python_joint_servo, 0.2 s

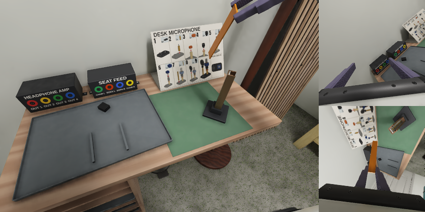R joints 89 69 -46 91 -66 87 120, 504 -296 402, 46 62 -63, -86 15 -48, 27. L joints -12 54 58 141 -106 73 -11, 430 389 350, 95 -14 -28, -25 -88 -40, 128. Torso joints 386. Base. Head -13 46. Camera 148 -18 494, 68 -16 -72, -22 -97 0
right.servo_j([1.558, 1.199, -0.809, 1.597, -1.147, 1.513, 2.092])
right.gripper.move(0.027)
left.servo_j([-0.206, 0.938, 1.018, 2.462, -1.847, 1.271, -0.184])
left.gripper.move(0.128)
torso.move(0.386)
base.move(0.000, 0.000, 0.000)
head.move(-0.226, 0.804)

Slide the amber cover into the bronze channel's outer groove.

right.servo_j([1.597, 1.198, -0.819, 1.547, -1.162, 1.562, 2.222])
right.gripper.move(0.000)
head.move(-0.225, 0.803)
